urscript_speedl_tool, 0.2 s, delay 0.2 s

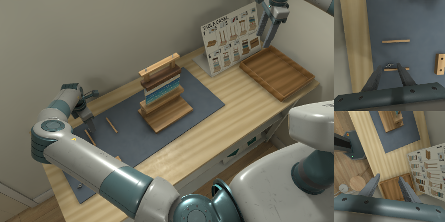R 407 671 835, 0 100 0, -13 1 99, 69. L -382 997 600, 0 100 0, 68 0 -74, 55. Base. Camera 1061, -1 82 57, 100 1 0

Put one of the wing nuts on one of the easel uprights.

speedl(in_tool([0.000, 0.000, 0.000, 0.00, 0.00, 0.00]), a=5) # right
rq_move(118) # right
speedl(in_tool([0.003, -0.002, 0.061, 0.00, 0.00, -0.04]), a=5) # left
rq_move(145) # left
set_base([0.000, 0.000, 0.00])
